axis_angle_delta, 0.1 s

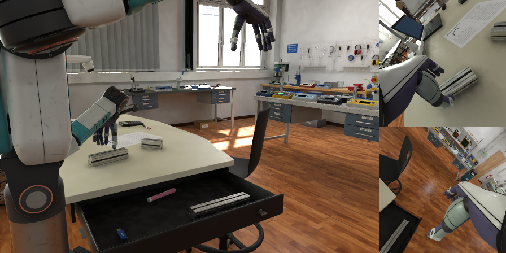R 602 80 534, 0 0 -100, 100 0 0, 93, tips 15 -10 122, 21 103 119, 4 105 123, -13 105 119, -28 101 98. L 279 531 171, 1 0 -100, 22 -98 0, 66, tips 15 -7 122, 21 -88 123, 4 -88 123, -13 -88 119, -28 -89 104. Camera 0 -592 477, 49 84 -21, 86 -51 0

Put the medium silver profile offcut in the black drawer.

right position: 0.0 0.0 -0.1; rotation: 0.05 0.21 0.98 0.1
left position: -0.1 0.0 0.0; rotation: -0.08 0.22 0.97 0.1; gripper: 6.6; thumb: 0.0 0.1 0.0; index: 0.0 0.0 0.0; middle: 0.0 0.1 0.0; ring: 0.0 0.0 0.0; little: 0.0 0.0 0.0
